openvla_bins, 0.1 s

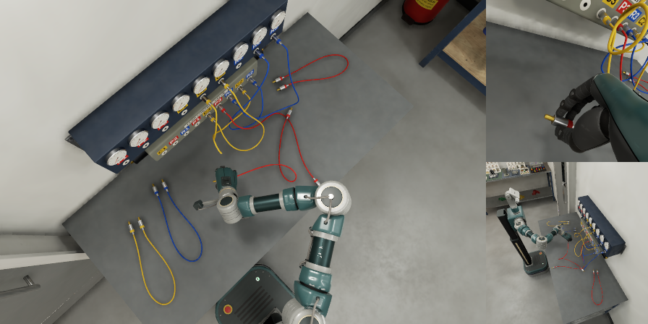R -85 65 1276, -12 9 99, -7 -99 8, 10, tips 14 31 124, 24 55 125, 6 57 125, -10 40 59, -21 40 53. Base. Camera 1322, 0 -22 -97

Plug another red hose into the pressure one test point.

124 125 123 137 132 145 0 128 128 128 128 128 128 128 128 128 128 128 128 128 128 128 128 128 128
